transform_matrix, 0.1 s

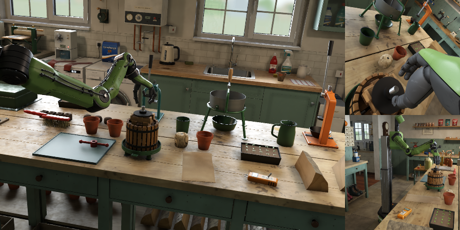R 560 -574 276, 0 0 -100, 25 -97 0, 46, tips 15 16 124, 24 77 126, 7 77 125, -10 40 66. Base. Camera -1048 -606 766, 94 -7 -33, -5 -100 7
matrix: 0.969 0.248 -0.001 0.560 0.248 -0.969 -0.001 -0.574 -0.002 0.001 -1.000 0.276; gripper: 0.046; thumb: 0.015 0.016 0.124; index: 0.024 0.077 0.126; middle: 0.007 0.077 0.125; ring: -0.010 0.040 0.066
base: 0.000 0.000 0.000

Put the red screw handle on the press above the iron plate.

matrix: 0.954 0.298 0.006 0.567 0.298 -0.954 -0.019 -0.566 0.000 0.020 -1.000 0.276; ring: -0.010 0.041 0.065
